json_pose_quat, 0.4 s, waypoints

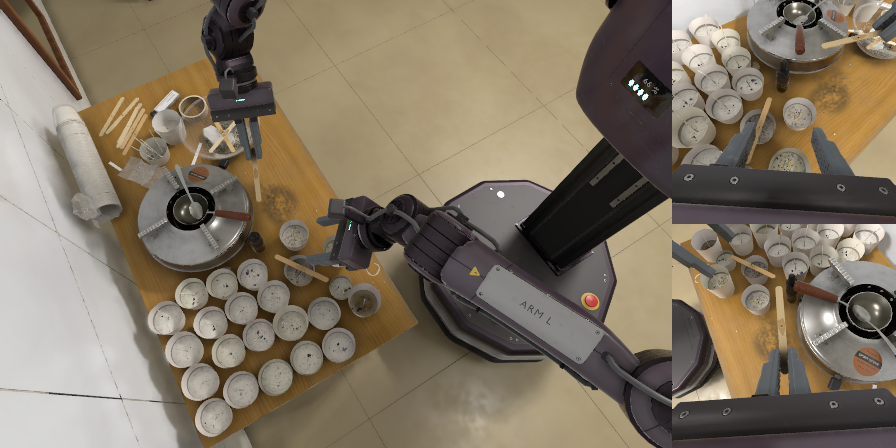R 545 -392 127, 21 53 -82, 93 -38 -1, 8. L 524 -182 104, 48 -47 -74, -70 -71 0, 64. Camera 643 81 849, -20 -34 -92, -86 52 -1
{"right": {"position": [0.545, -0.392, 0.127], "rotation": [0.168, -0.793, -0.533, -0.244], "gripper": 0.008}, "left": {"position": [0.524, -0.182, 0.104], "rotation": [0.137, 0.862, -0.354, 0.335], "gripper": 0.064}}

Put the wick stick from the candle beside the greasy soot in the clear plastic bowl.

{"right": {"position": [0.534, -0.480, 0.126], "rotation": [0.104, -0.896, -0.340, -0.268], "gripper": 0.000}, "left": {"position": [0.523, -0.172, 0.107], "rotation": [0.125, 0.874, -0.324, 0.339]}}
